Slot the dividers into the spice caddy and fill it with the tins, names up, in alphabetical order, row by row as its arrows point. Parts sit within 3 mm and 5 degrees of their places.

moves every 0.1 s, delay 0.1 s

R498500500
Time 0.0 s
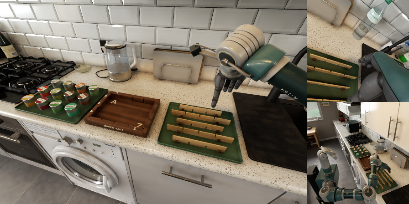C538 R557572352499600500557500582096t515488623i521606624m504606625r487607622l472604602e591548267 E534538

E491502
E467506
E434513
R499499499 E399520
E372525
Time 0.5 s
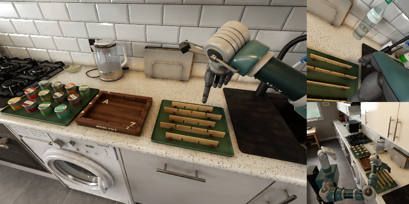C539 R544571357499600500549500587096t515488623i521606624m504606625r487607622l472604602e587548276 E528539

E359527
E361527
E380523
E411517
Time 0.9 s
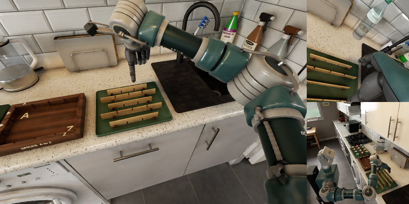C545 R472569364499600500497500600096t515488623i521606624m504606625r487607622l472604602e550545316 E498545

hold
hold
hold
hold
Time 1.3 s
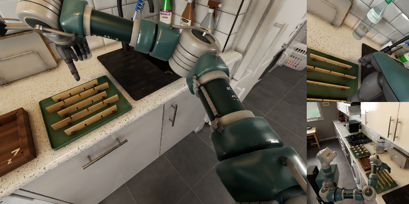C549 R433568351500600499468500595096t515488623i521606624m504606625r487607622l472604602e522544328 E480549

hold
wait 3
Ri501500500r500495501
Rm501500500r500472499l501485506
Ri502500500m502500500r501441477l505454502
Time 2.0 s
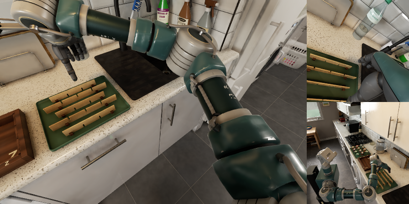C549 R432568350500600499467500594096t515488623i522605624m504606625r487602622l472604603e521544329 E480549

Rm502500500r502443452l507438477
Rr504469449l505455453
Rl502484461
Rl501500480
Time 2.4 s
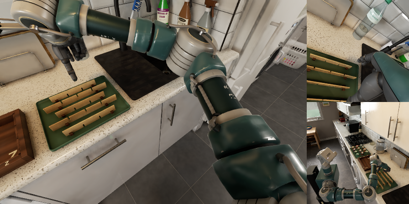C549 R432568350500600499467500594096t515488623i523605624m506606625r490540572l478537571e521544329 E480549

Rl501500496
R499500498r500500499l501500498
Rl500500498
R499501498e500498500
Rl500501499e501497501
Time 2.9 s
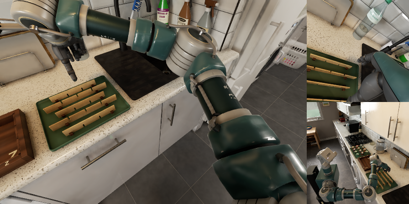C549 R432568350500600499467500594096t515488623i523606624m506606625r490540566l479538560e521544329 E480549

Re501495501
Re501494502
R500501499e502494502
Re503492501
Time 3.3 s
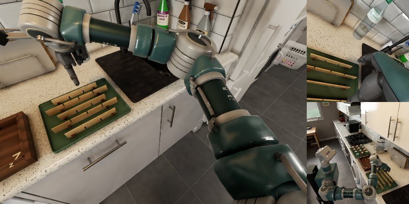C549 R432573350500600500467500594096t515488623i523606624m506606625r490540566l478539560e521548329 E480549

Re502495501
Re502493501
Re502490501
R500501497e503489501
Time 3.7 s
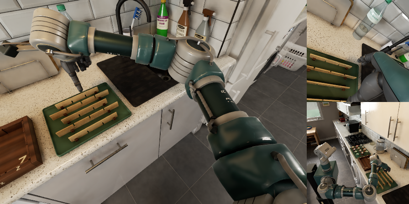C549 R432581350500600500467500594096t515488623i523606624m506606625r490540566l478539560e522552329 E480549

Re502490500
Re502490500
Re501489499
Re501489499
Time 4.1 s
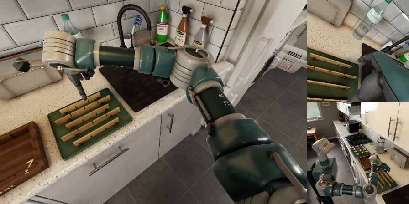C549 R432591350500600500467500594096t515488623i523606624m506606625r490540566l478539560e523557330 E480549

hold
Re500493499
R500499498e501493500
Re501492500
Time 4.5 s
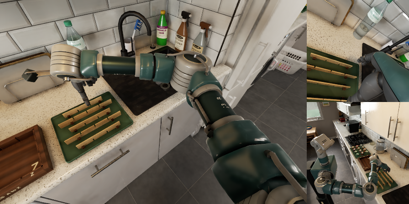C549 R432598350500600500467500594096t515488623i523606624m506606625r490540566l478539560e524561329 E480549

Re501497500
R499498499e499500499
R499499499e498502499
Re500499500
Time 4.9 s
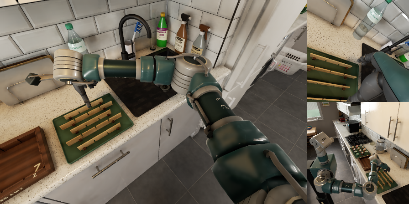C549 R432601350500600500467500594096t515488623i523606624m506606625r490540566l478539560e524562329 E480549

hold
hold
hold
hold
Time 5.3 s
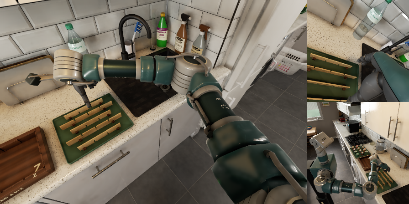C549 R432600350500600500467500594096t515488623i523606624m506606625r490540566l478539560e524561329 E480549

R500499499
R502499499 B500501501
R503499500 B500502501
R504500501 B500504502
R505500501 B500504502
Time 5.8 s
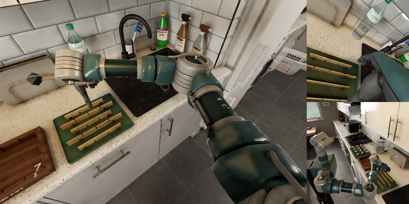C549 R433600351500600500467500594096t515488623i523606624m506606625r490540566l478539560e525561329 E480549

R506500501 B500505503
R508499502500501500500 B500506503
R510499503 B500507504
R510499503500501500500 B500508504
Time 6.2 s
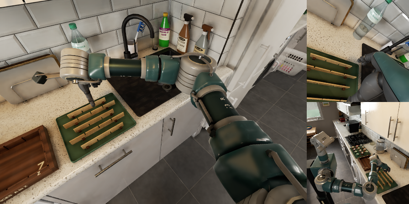C549 R436600352499600500468500595096t515488623i523606624m506606625r490540566l478539560e528561330 E480549

R511500503500501500500 B500508505
R513500504 B499509505
R514500504500501500500 B499510505
R515499505 B499511505
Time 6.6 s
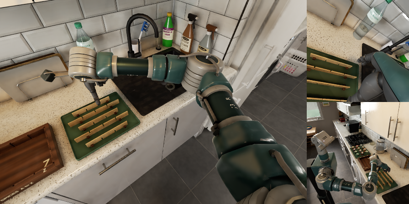C549 R441601354499600500469500595096t515488623i523606624m506606625r490540566l478539560e533561330 E480549

R516499505500501499500 B500511506
R517499506500502499500 B500512507
R518500506 B500513507
R520500507500502500500 B500514507
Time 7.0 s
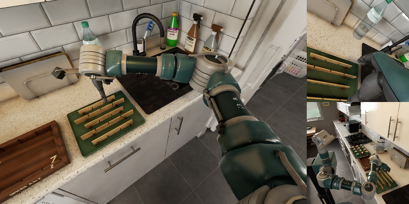C549 R448600357500600500471500596096t515488623i523606624m506606625r490540566l478539560e539561330 E480549

R520500506 B500514507
R521499506500502500500e519503498 B500514508
R522499507e520504497 B499515508
R523499507500502500500 B499516509
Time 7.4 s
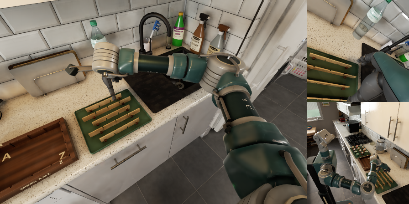C549 R457600360500600500473500596096t515488623i523606624m506606625r490540566l478539560e547561330 E480549

R524499507 B499516509
R524500506500502500500 B500517509
R525500507500502500500 B500517509
R525500508500502500500 B500518509
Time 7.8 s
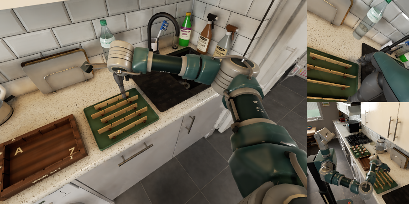C549 R467601363499600500475500597096t515488623i523606624m506606625r490540566l478539560e556562328 E480549

R526500508500502500500 B499517510
R527499507500502500500 B499518510
R527499506500502500500 B499518510
R527499507500502499500 B500519510
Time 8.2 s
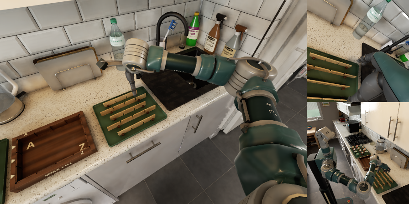C549 R479601367499600500478500598096t515488623i523606624m506606625r490540566l478539560e566562324 E480549

R527500507500502499500 B500519510
R527499507500502500500 B499519510
R528499506500502500500 B499519510
R529499506500502500500 B499519510
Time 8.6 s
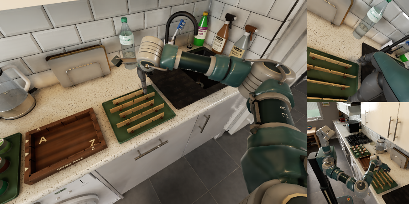C549 R490601370500600499481501598096t515488623i523606624m506606625r490540566l478539560e575561320 E480549

R529499506500503500500 B500519510
R528500506 B500518510
R528500505500502500500 B500518510
R528500505500502500500 B499518510
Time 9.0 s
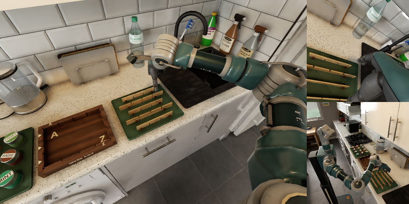C549 R501601373499600499484501599096t515488623i523606624m506606625r490540566l478539560e582561317 E480549

R528499505501502500500 B499519510
R527498505501502500500 B499518510
R526499504500502500500 B500518510
R526499505500502500500 B500518509
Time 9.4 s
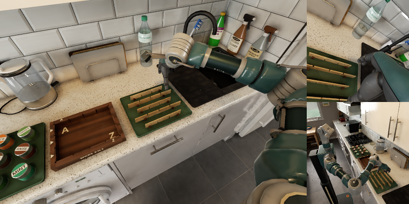C549 R512601376499600500486500599096t515488623i523606624m506606625r490540566l478539560e589560312 E480549

R526500505500502500500 B500518509
R525499504500502499500 B499517509
R525499502500502499500 B499516509
R525499502500502500500 B499515509
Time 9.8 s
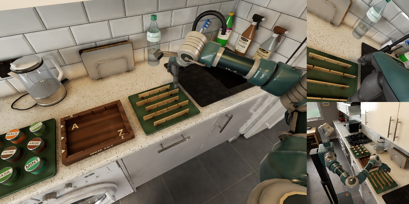C549 R523601378500600500489500599096t515488623i523606624m506606625r490540566l478539560e595560307 E480549

R524500503500502500500 B500515508
R522500503500502500500 B500515508
R520499503 B500515507
R519499502500501500500 B500514507
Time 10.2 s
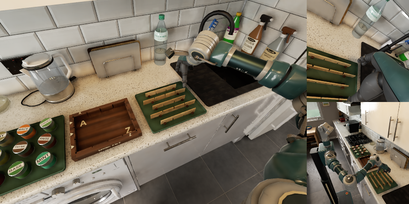C549 R532601379500600499492501600096t515488623i523606624m506606625r490540566l478539560e599559302 E480549

R519499501501502500500 B500513507
R520499501 B499512507
R518499501500501500500 B499511507
R517499501500501500500 B499511506
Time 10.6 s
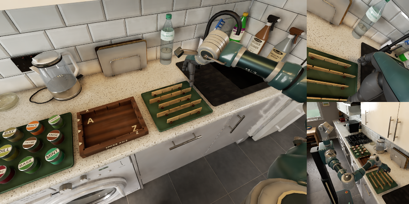C549 R540601380499600500494500600096t515488623i523606624m506606625r490540566l478539560e602558298 E480549

R514499501500501500500 B500510505
R513499501500501500500 B500509505
R512499500500501500500 B500508505
R512500500 B500508504
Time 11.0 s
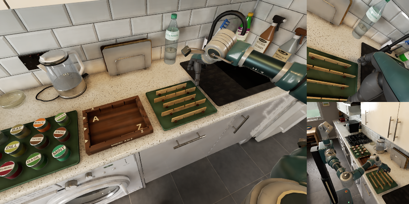C549 R546601381499600500495500600096t515488623i523606624m506606625r490540566l478539560e604558295 E480549

R510499500500501500500 B500507503
R508499499 B500506503
R507499499 B500505503
R506500499 B500504503
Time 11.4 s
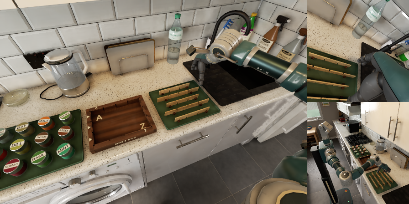C549 R551601382499600499496501600096t515488623i523606624m506606625r490540566l478539560e605557293 E480549

R505499500500501500500 B500503502
B500503501
R502499499
hold
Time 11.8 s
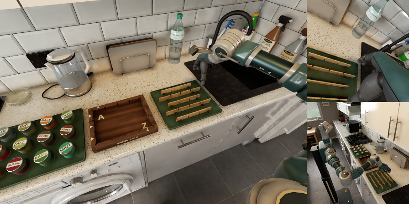C549 R552601382499600499497501600096t515488623i523606624m506606625r490540566l478539560e606557292 E480549

hold
hold
R496505500500499500500t500505501i500491501m500494500
R492512502500497500500t500511501i500486501m500489500
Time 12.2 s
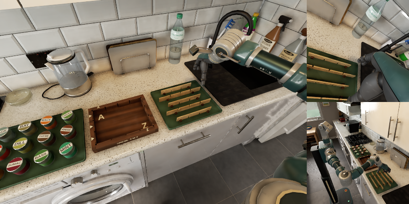C549 R553601382499600499497501600096t515488623i523605624m506606625r490540566l478539560e606557292 E480549

R487523506500493500500t500511501i500487500m500488500
R483531509501490499500t500512500i501489500m500488500
R479539511501487499500t500512500i501488500m500488500
R477542512501485500500t500512500i500488500m500488500
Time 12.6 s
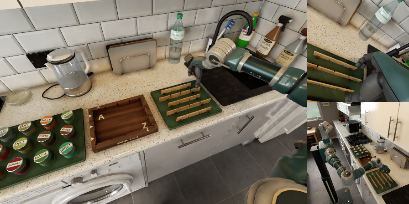C549 R547611386500600499486501599071t515503624i524587625m506590625r490540566l478539560e603560295 E480549

R479541511501486500500t500512500i500488500m500488500
R482535509501488500500t500511500i500488500m500488500
R487526506501492500500t500510500i500488500m500488500
R492517503t500510500i500495500m500488500
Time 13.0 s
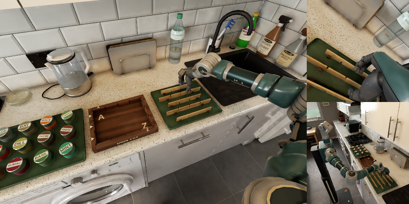C549 R539627390500600500468500595040t515518624i524571625m506575625r490540566l478539560e598565301 E480549

R496507500501499500500t500510500i500495500m500495500
R498502498t500508500m500495500
Rt500502499i500496499m500497499
Rt500501500i500498500m500498500
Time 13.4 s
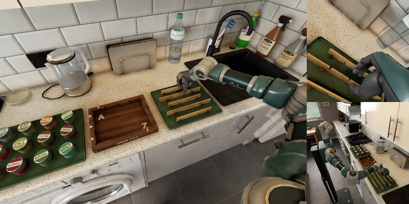C549 R538631391500600500466500594021t515528624i524564625m506565625r490540566l478539560e596567303 E480549

Rt500502500m500499500
Rt500508498i499497499m500497499r500501498l500500498
Rt500501500i499500500m500499500r500501500l501500500
R498498498i500501500
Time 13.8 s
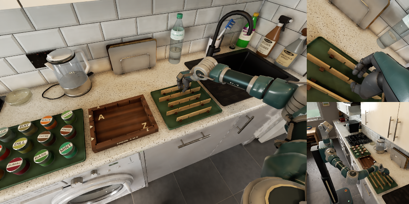C549 R538631391500600500466500594014t515533623i523561625m506562625r490540565l479539559e596567303 E480549

Rr500500501l500500501
R498498498
hold
hold
hold
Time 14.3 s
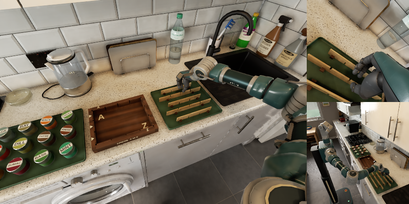C549 R538630391500600500466500594018t515530624i524563625m506563625r490541566l478539560e596567303 E480549

R499507498
R498515498
R498521498
R499520499t500503500i500498500m500497500
R500515499t500505500i500496500m500495500
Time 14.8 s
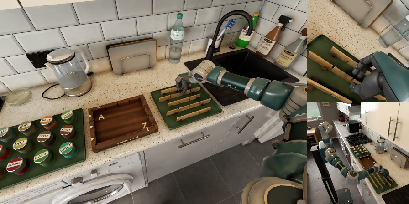C549 R537635391500600500466500594018t515530624i524563625m506563625r490541566l478539560e595569303 E480549

R499507499500500500500t500505500i500496500m500495500
R499502498t500504500i500496500m500495500
Rt500504500i500496500m500495500
Rt500504500i500495500m500495500
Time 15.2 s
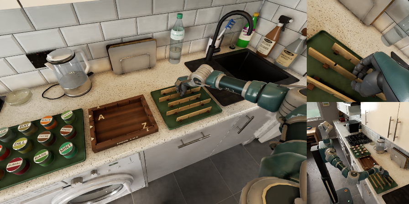C549 R537640391500600500466500594008t515535624i524559625m506557625r490541566l478539560e595570304 E480549

Rt500504500i500495500m500500499
Rt500504500i499500500
Rt500500499i500498499m500498499
Rt500505498i499496498m500494498r500500499l501500499
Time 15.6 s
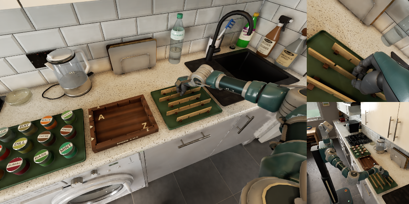C549 R537640391500600500466500594002t515539625i524556626m506557625r490541566l478539560e595570303 E480549

Rt501510496i499492497m500492497r500500497l501500497
Rt501513495i498491497m499491496
Rm499492497r500500497l501500497
Rr500500497
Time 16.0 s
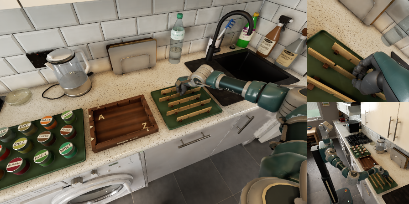C549 R537640391500600500466500594000t515540624i524555625m506555625r490540564l479539557e595570303 E480549

Rr500500497l500500498
R500498498t501511496i498493497m500493497r500500497l500500498
R500492498t501509497i499494498m500494497r500500497l500500498
R499484498t501508497l500501498
